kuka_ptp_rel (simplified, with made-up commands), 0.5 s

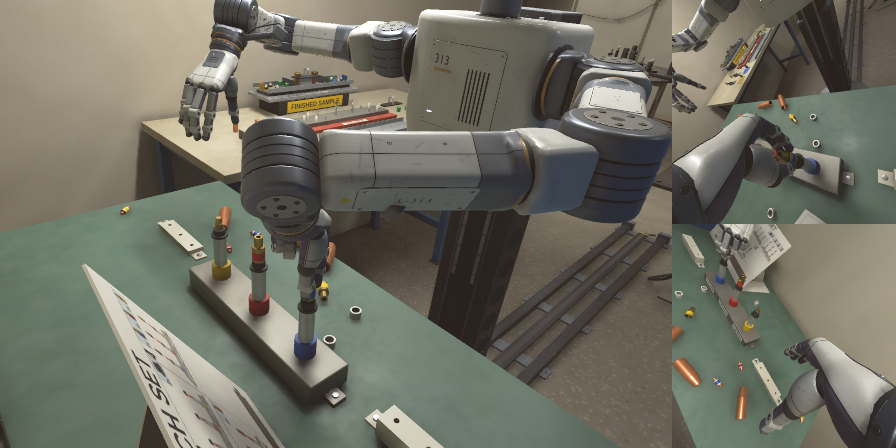R joints 72 82 -60 123 88 -65 12, 465 -302 231, 0 0 -100, 86 50 0, 96, tips 15 -12 123, 21 106 124, 4 106 125, -13 107 122, -28 104 102. L joints 88 25 -89 59 124 -97 -102, 576 126 155, 0 0 -100, 74 67 0, 11, tips 15 -33 124, 24 -59 125, 7 -59 125, -10 -43 56, -22 -42 50. Torso joints 690. Base. Camera 879 488 502, -60 -64 -48, -75 66 7

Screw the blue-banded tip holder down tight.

R: PTP_REL {A1 0.03, A2 -0.16, A3 0.00, A4 -0.02, A5 -0.10, A6 -0.11, A7 0.12}
L: PTP_REL {A1 -0.66, A2 3.73, A3 1.06, A4 4.73, A5 0.14, A6 6.39, A7 9.41}
L: GRIP(18.1)
L: SET_thumb({thumb_x -0.4, thumb_y 15.5, thumb_z 3.2})
L: SET_index({index_x 0.6, index_y -9.8, index_z 1.9})
L: SET_middle({middle_x 0.1, middle_y -8.8, middle_z 2.1})
